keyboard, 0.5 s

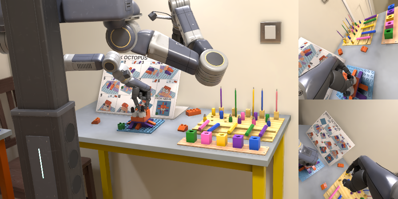R 98 288 1614, 0 100 0, 11 0 99, 9, tips 15 30 124, 15 64 126, 6 43 74, -10 40 66, -22 40 59. L -63 503 1660, -1 100 0, -93 -1 -37, 4, tips 15 -32 124, 16 -58 125, 7 -45 62, -10 -42 56, -22 -42 51. Base. Camera 600, -2 27 96, 100 7 0

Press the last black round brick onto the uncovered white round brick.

R> x1 L> d1 f4 w1 x4
